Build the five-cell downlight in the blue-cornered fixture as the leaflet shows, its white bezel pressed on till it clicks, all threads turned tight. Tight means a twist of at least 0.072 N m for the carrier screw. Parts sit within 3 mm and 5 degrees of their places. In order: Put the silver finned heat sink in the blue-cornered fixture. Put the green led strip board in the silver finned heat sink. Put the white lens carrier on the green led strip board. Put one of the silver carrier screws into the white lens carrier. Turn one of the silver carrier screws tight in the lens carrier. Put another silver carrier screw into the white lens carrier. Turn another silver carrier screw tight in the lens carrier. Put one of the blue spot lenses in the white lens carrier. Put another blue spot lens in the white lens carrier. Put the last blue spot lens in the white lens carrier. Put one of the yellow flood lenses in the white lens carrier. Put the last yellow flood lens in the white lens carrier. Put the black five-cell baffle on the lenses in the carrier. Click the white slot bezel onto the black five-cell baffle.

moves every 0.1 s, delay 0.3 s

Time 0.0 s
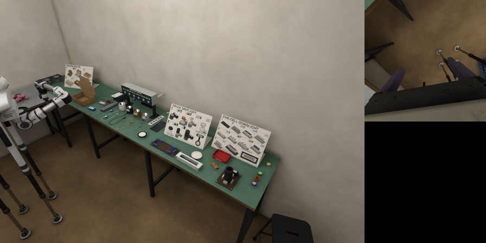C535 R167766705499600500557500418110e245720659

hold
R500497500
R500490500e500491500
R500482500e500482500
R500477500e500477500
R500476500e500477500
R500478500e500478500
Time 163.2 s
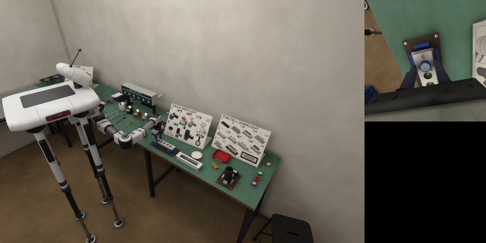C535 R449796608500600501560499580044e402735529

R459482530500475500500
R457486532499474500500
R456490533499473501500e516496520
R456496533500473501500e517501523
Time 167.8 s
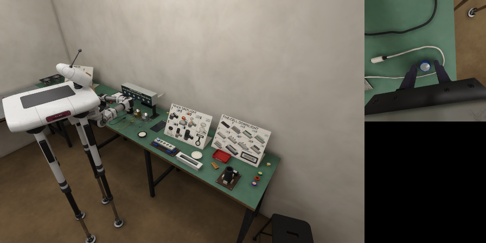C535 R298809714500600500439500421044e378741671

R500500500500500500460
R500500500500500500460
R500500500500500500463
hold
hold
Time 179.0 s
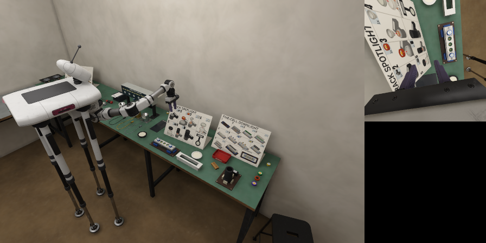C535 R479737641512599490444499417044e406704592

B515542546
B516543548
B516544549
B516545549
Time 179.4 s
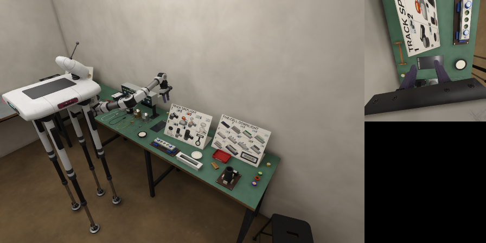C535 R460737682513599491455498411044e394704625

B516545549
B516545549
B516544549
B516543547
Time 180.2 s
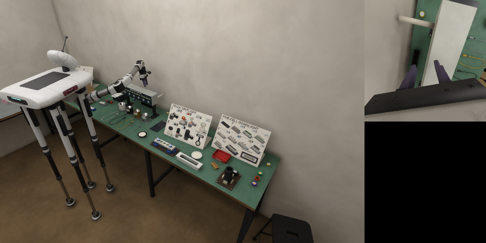C535 R399737763515599496483498402044e352704689

B512530534
B510527530
B509524526
B508520522
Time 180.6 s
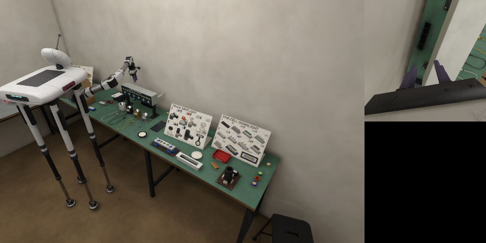C535 R368737790516599497494498400044e331704710

B506516518
B505511513
B503507508
hold
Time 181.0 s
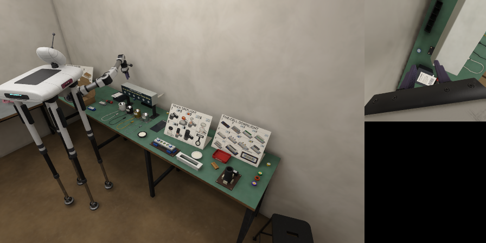C535 R347737805516599499502498400044e317704721

hold
hold
hold
hold
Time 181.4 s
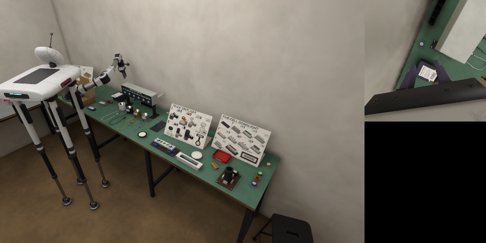C535 R341737809516599499504498400044e315704724

R504515508500502497500
R509531515500504495500
R510542517501504494500
R508545514501503493500
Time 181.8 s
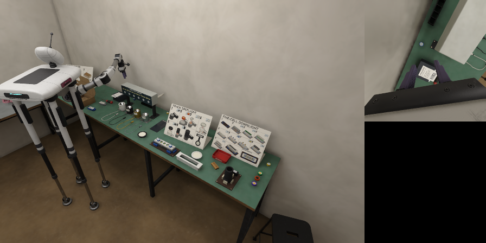C535 R341737809517599499504499400044e315705724

R505546510501503494500
R504548508500503494500
R503549506500502494500
R502549504500502495500
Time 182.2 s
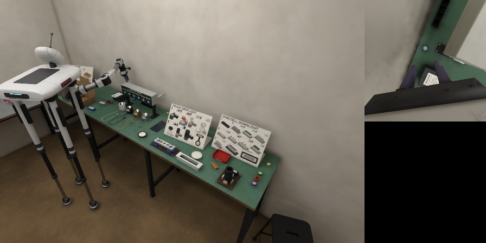C535 R345755815525597498498499400044e316713728

R504548500500503495500
R507546498500504495500
R510537495501503496500
R512527494501503498500
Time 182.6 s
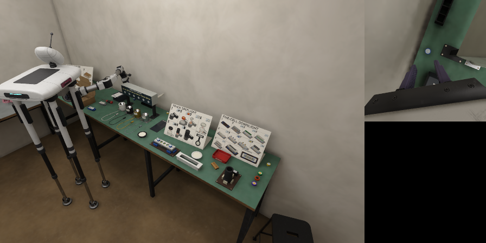C535 R346777818533594497494499400044e317722729

R511516494500503499500
R509509495
R505504497
hold
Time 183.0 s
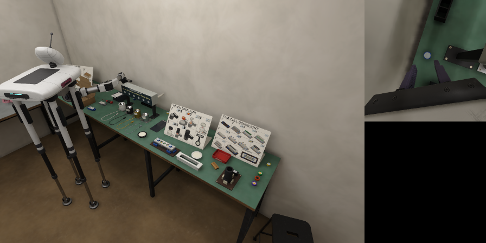C535 R351792815537593495488500401044e318728729

R500500500
hold
hold
Re499492501
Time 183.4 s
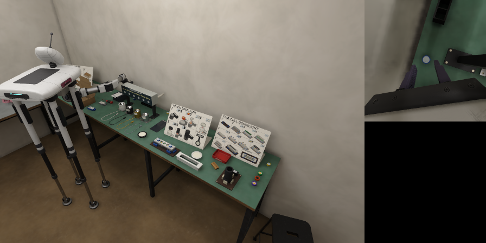C535 R352793815537593495488500401044e318728728

Re497480503
Re494470506
R500499500e492469507
Re490470509
Re489472509
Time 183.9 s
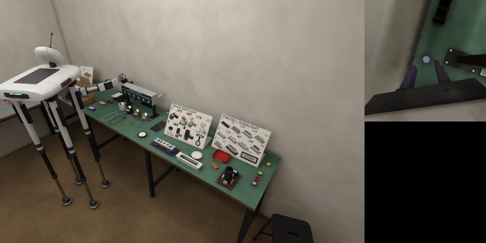C535 R352793815537593495488500401044e316721730

R500499500e487473512
Re485474512
R500499500e484476513
R500499500e485480513
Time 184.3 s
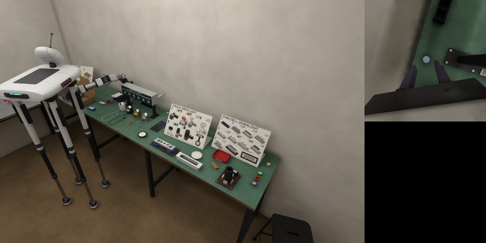C535 R352793815537593495488499401044e312708734

R500499500501500500500e490486508
hold
hold
R500500500
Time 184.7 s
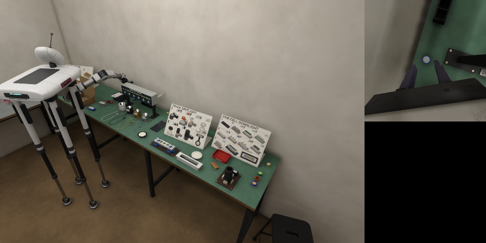C535 R352793815537593496488500401044e306700739

hold
R501504500
R505518498e509514500
R508530497e515527497
R508531497e514530496
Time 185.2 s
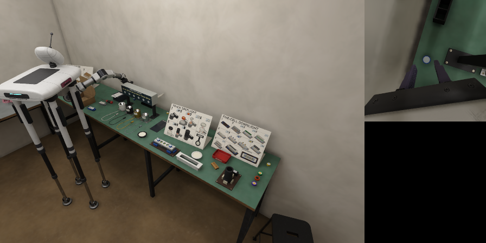C535 R352793815537593496488500401044e306700739

R506525499500500500500e509526496
R505517500e506520498
R503513500e504515499
hold
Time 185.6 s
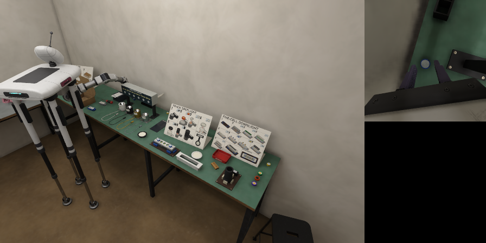C535 R356805814537593495487500401044e311711738

hold
R500499500
R500500500500500500460
R500500500500500500460
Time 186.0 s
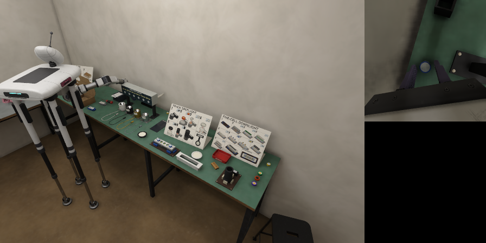C535 R356809814537593495487500401044e312715737

R500500500500500500460
R500500500500500500460
hold
hold
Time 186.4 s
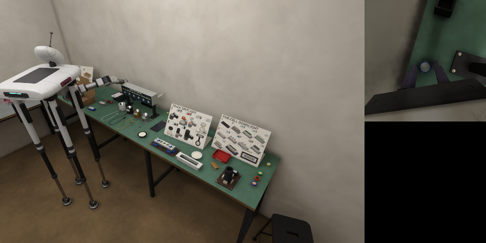C535 R356809814537593496487500401028e312715737

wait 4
R500495500
R499488500e503498494
R493481501499501500500e502496495
R486477503499502500500e499490498
R479474506499503499500
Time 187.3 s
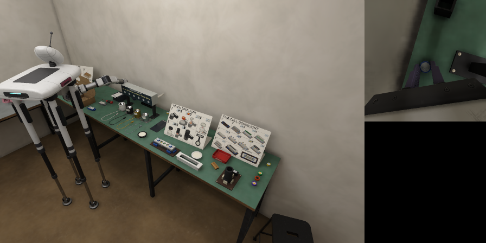C535 R356807814537593496488500401027e313715736

R475474506498503499500e495487503
R470473507498503500500e496491503
R469472507498504500500e494488505
R468470507498504499500e491484507
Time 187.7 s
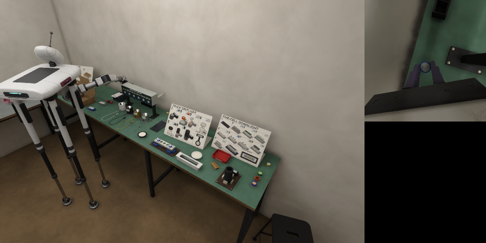C535 R349797815538592493484499401027e311709736

R466471506498503499500e493488505
R463471502499503500500e496490500
R461471496499503501500e499491496
R459471489499503501500e502492490
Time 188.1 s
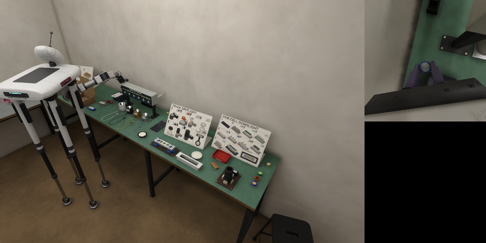C535 R336784818538592489479497402027e309704738

R458471483500502501500e506496486
R459474478501501501500e507494482
R460476474501501502500e505488480
R461478470501501502500e507494478
